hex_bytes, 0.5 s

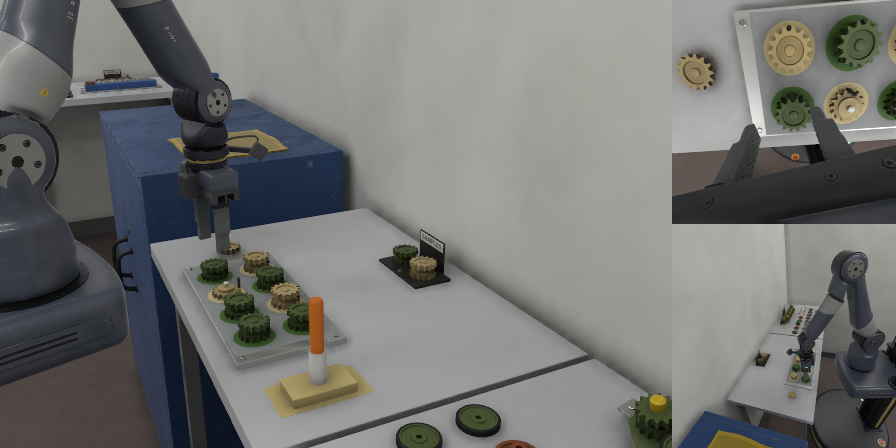R -205 399 994, 0 100 -1, 60 0 -80, 54. Base. Camera 1275, 0 36 93, 100 1 0

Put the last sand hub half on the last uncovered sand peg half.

AAF48D82D8097FF87881A800800800
